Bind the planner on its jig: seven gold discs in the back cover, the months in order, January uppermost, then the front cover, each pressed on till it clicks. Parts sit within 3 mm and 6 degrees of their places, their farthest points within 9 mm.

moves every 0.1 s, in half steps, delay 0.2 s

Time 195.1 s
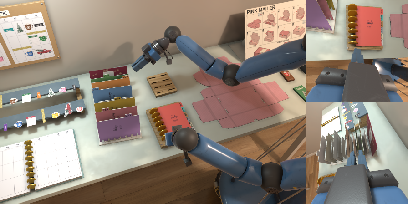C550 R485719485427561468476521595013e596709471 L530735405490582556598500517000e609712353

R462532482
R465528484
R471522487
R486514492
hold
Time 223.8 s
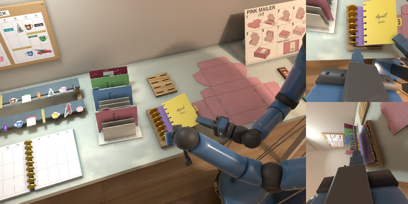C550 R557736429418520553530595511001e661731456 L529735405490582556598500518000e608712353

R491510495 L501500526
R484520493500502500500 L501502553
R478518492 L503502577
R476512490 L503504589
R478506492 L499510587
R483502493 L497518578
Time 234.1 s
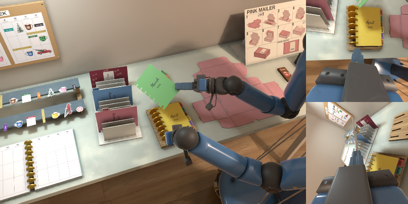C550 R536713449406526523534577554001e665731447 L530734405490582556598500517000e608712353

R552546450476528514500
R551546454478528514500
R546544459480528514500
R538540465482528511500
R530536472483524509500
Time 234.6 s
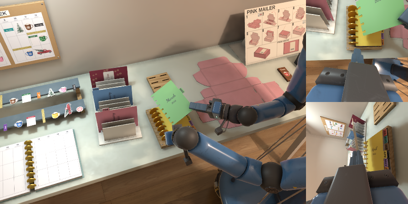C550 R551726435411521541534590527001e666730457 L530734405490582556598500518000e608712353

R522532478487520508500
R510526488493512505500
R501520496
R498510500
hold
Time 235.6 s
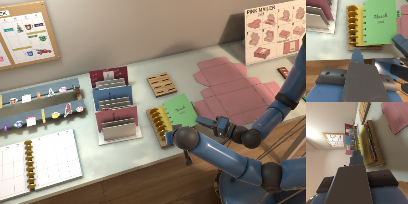C550 R556737429418520553530595511001e660731455 L530734407490582556598500518000e608711354

R476510492 L501504589
R478504492 L501510589
R483502493 L497518578
R489500496 L494526556
L490530534
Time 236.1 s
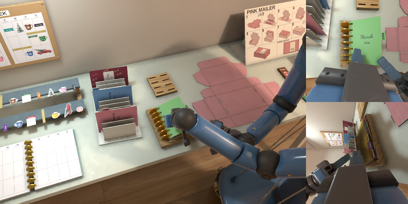C550 R550740427417520553530595512001e657732451 L529737429490583556598500517000e606706364

L493520516
R502500500 L499506504
hold
hold
hold
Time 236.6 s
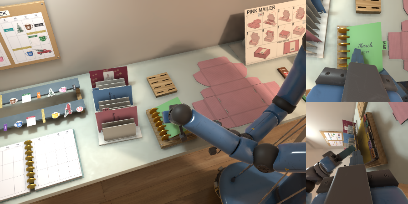C550 R550740426417520553530595512001e656732450 L528741434490582556598500518000e605704367

hold
L500512500
R500498500500500500512 L500522502
L500516502
hold
hold
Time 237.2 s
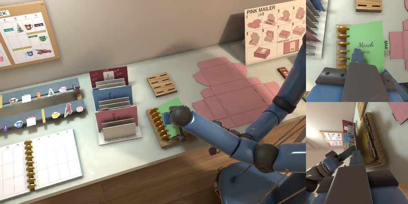C550 R550740426417520553531595512001e656732450 L528744434490582556598500517000e605704367

hold
R500500500500500500500
R502502500 L500502500
R509510503502500502500 L502506500
R517518507 L502510500
R528516511502500502500 L502514502
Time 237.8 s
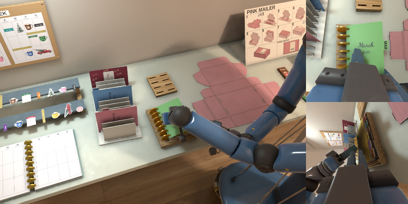C550 R551741427417520553530595512013e657732451 L528744434490582556598500517000e605704367

R537510512 L502518502
R539500513502500500500 L502522502
R537492516 L501522504
R527488516506494497500 L501528506
R511486516509488492500 L499534506
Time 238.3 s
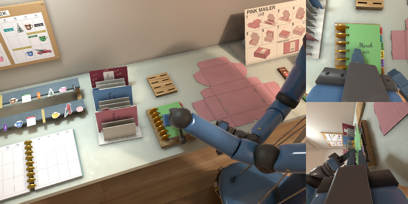C550 R561742430417518553530595514013e662730458 L528747434490582556598500518000e606705366

R495486517514482489500 L499536506
R482486515518478487500 L499532506
R472484515520474484500 L501510504
R462482515520472484500 L500482502
R458480514520472484500 L501452494
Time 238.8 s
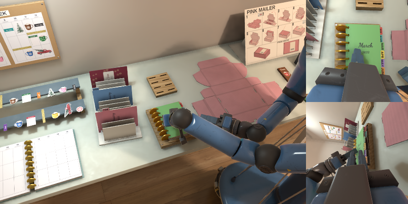C550 R560737433411521540535588533013e671728463 L528747434490582556598500518000e606705367

R459476509522472486500 L502428479
R457474508522472486500 L505442450
R449476509522472486500 L503468426
R441478510522472488500 L500488409
R439478511522472488500 L499496403
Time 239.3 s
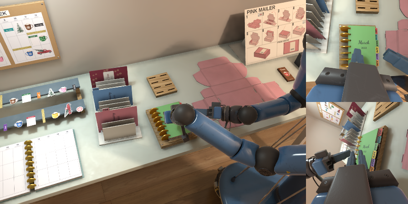C550 R547732437406528520534574558013e675728455 L529734425490582556598500518000e606707362

R437478511522470488500 L501498414
R437478509522470488500 L502498433
R439480509522470488500 L503498461
R439482509522468488500
R436482507520468488500
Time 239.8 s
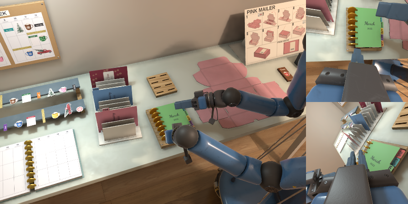C550 R530725440407536501523556579013e659732445 L530733405490582556598500518000e608712353

R436484507520470488500
R440484506520470488500
R444484506520468488500
R448486505521468490500
R450490505521470490500
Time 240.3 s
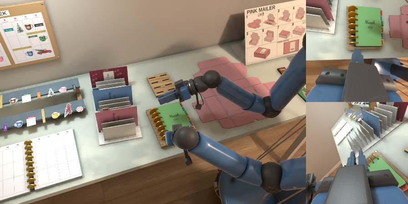C550 R512721442414547482502538592013e634731446 L530734405490582556598500518000e608712353

R454494504518472489500
R460496503516474489500
R465500500515478491500
R471502499511482494500
R479504498505490495500
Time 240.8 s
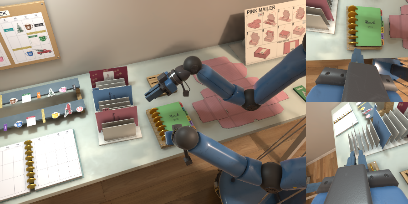C550 R500720443425559470480523595013e614724450 L529734405490582556598500518000e608712353

R487506496502498498500
R493506497
hold
hold
hold
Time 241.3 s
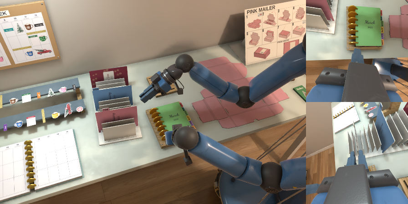C550 R497721442427561468476521595013e610722451 L530734405490582556598500518000e608712353

R489510494
R476522488
R467528484
R464530482
R467530486
R472524489
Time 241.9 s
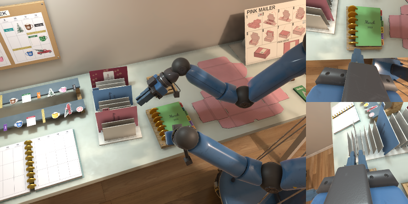C550 R491726439427561468476521595013e606721449 L530734405490582556598500518000e608712353

R484512493
hold
hold
R502500500500500500487
R500500500
hold
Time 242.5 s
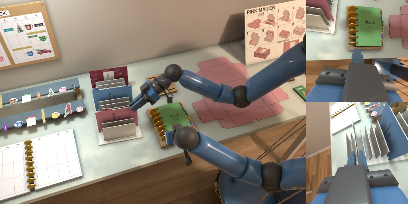C550 R486730437427561468476521595013e605720449 L530734405490582556598500518000e608712353

hold
hold
hold
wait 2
R505484503
R510466508
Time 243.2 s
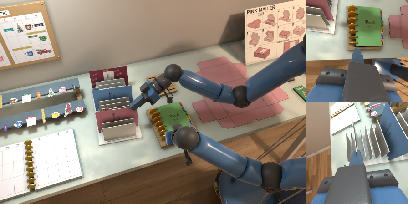C550 R486730437427561468476521595001e604720449 L530734405490582556598500518000e608712353

R515448514
R519436517
R522428521
R522426521
R520426521
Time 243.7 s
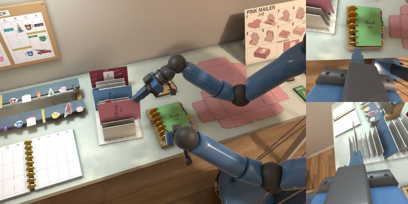C550 R490716441427561468476521595001e603718451 L530734405490582556598500517000e608712353

R520426521
R522426521
R522428519
R525440516497508505500
R528454511491516508500
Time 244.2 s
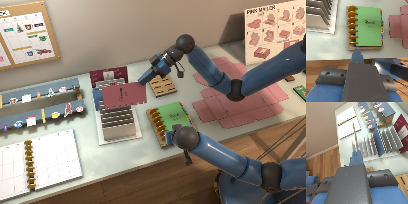C550 R496696447427561468476521595001e597714455 L529734405490582556598500518000e608712353

R533470504485520509500
R536480500484524511500
R540492497482528511500
R544502494482530511500
R547510492480530514500
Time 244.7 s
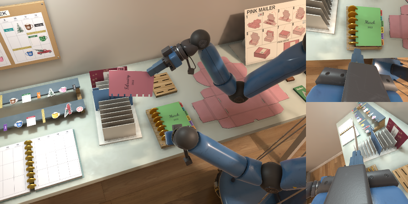C550 R506688448417551477494532594001e605720453 L530734405490582556598500517000e608712353

R549518487480530514500
R551526487482530511500
R552530485482530511500
R552534483480530512500
R554538482480530512500
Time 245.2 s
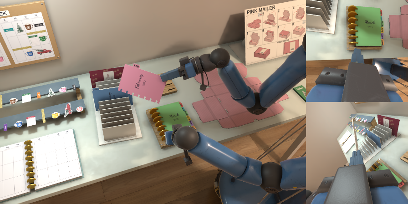C550 R519694445408538495516549586001e629729446 L530734405490582556598500517000e608712353

R554542482480530512500
R553546480480530512500
R553548480480530512500
R553550480480530514500
R551550481480530514500
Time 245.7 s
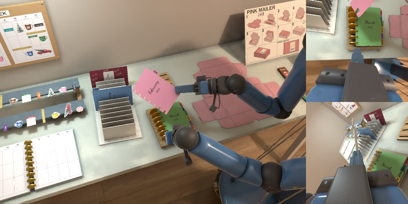C550 R534706440406529516532567567001e655732446 L530734405490582556598500517000e608712353

R549550481478530512500
R548548481476528512500
R545548480478528514500
R541546481476528516500
R538544483476526516500
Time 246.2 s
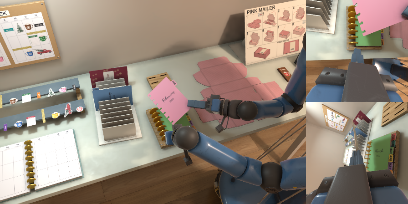C550 R548720434410523536538582542001e665730454 L530734405490582556598500518000e608712353

R534540486476524514500
R528538487478522512500
R522534486480518512500
R514530489485514509500
R505524495493508505500
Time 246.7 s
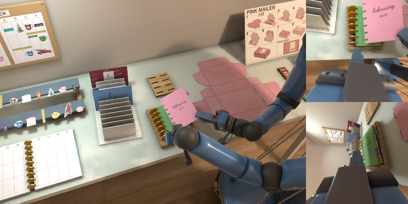C550 R556731430416520551532593516001e662731456 L530734405490582556598500518000e608712353

R500520498
hold
R500502500
hold
hold
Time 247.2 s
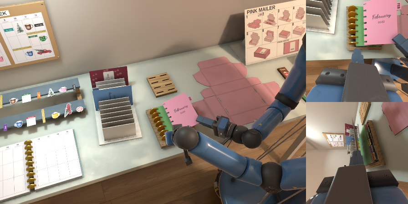C550 R557735429418520553530595512001e661731455 L530734405490582556598500518000e608712353

R491510495498500500500 L501500526
R482520491 L501502555
R476518490 L501504577
R476512492 L501504589
R478506492 L501510589
R483502493 L497518578
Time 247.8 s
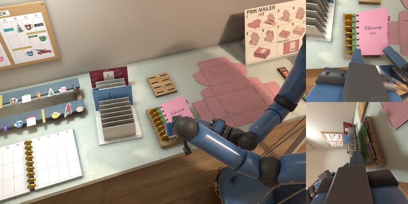C550 R552739427418520553530595511001e658731452 L530734420490583556598500517000e607708360

R489500496 L494526556
L490530534
L493520517
hold
hold
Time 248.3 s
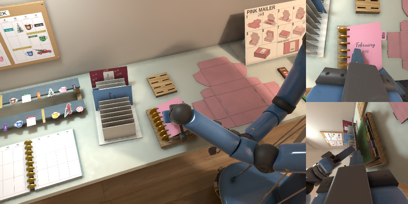C550 R550739426418520553530595511001e656732450 L528741434490583556598500517000e605704367

hold
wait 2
L500512500
R500500500500500500512 L500522502
L500516502
R500498498
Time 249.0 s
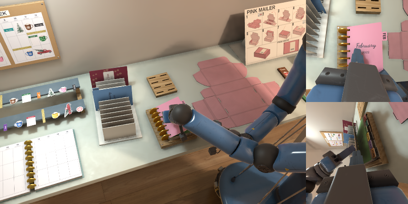C550 R550739426418520553530595511001e656732450 L528743434490582556598500517000e605704367

hold
hold
hold
R502500502 L500502500
R511508504502500500500 L502506500
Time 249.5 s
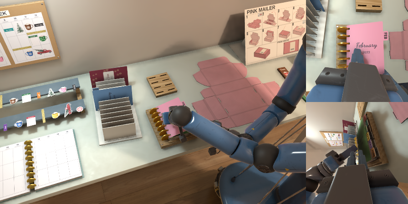C550 R550739426418520553530595511013e656732450 L528744434490582556598500517000e605704367

R519516507504500501500 L502510500
R528516509 L504514501
R535510512502500502500 L502518502
R539500515 L502522502
R540492517502498500500 L501522504
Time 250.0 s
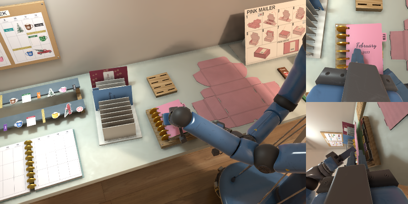C550 R556743428417518553530595513013e660731454 L528746434490582556598500517000e606705366

R524486518505492495500 L501528506
R504484524508488490500 L501534506
R484484527512482488500 L501536506498500498500
R471484530513478483500 L501532506
R461482531517474481500 L501510504
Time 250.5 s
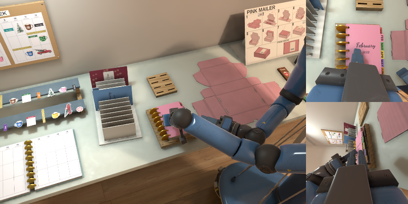C550 R561738433414520547533592522013e668728462 L528746434489582557598501518000e606705366

R453480533519472482500 L500482502
R449476533519472482500 L501452494
R449472531522474484500 L502428479
R445472532522474486500 L505442450
R439474535522474488500 L503468426
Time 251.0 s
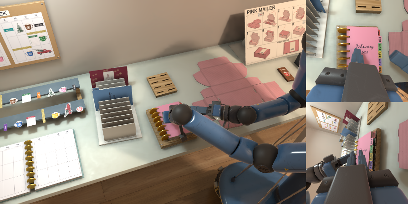C550 R548733443409528529539579547013e675728455 L528738433490583555598500518000e605705366

R433476536525472490500 L500488409
R431478536525472490500 L499496403
R431480536523472490500 L501498414
R433480536523470490500 L504498430
R433480536523468492500 L503498461
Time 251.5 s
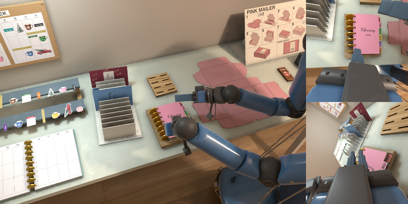C550 R530726452406533512531563571013e661731444 L529733410490582556598500518000e608711355

R433482536521468492500
R435484536519468491500
R437486533518468489500
R438486531518468489500 L500500500
R440488531520468488500
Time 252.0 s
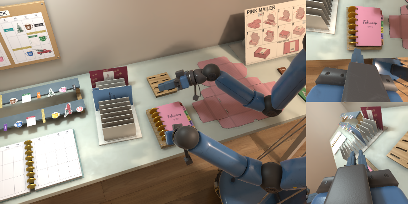C550 R512721463409541491512545588013e635731449 L530733405490582556598500518000e608712353

R444490530520468488500
R450494527518470489500
R456496524518470489500
R459498521518472489500
R464500516516478489500
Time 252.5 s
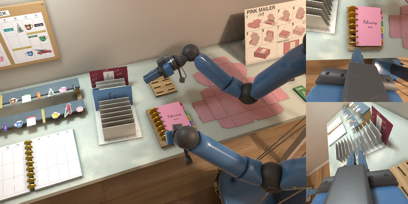C550 R497719470420554473488529595013e611722460 L530733405490583556598500518000e608712353

R471502509513484492500
R480506502508490497500
R487508496
R493506497
hold
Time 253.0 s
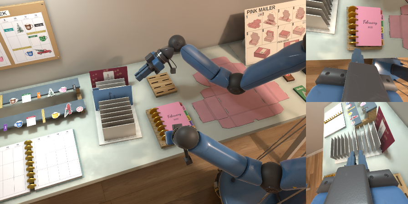C550 R490721472427561468476520595013e601715464 L529733405490582556598500518000e608712353

hold
R487510494
R474522488
R465528486
R463530484
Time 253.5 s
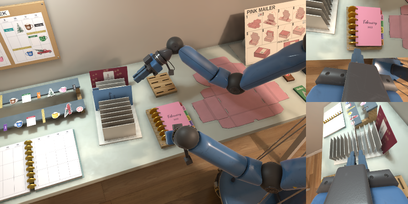C550 R486723471427561468476521595013e600714463 L530733405490582556598500518000e608712353

R467528484
R471522487
R484514493
hold
hold
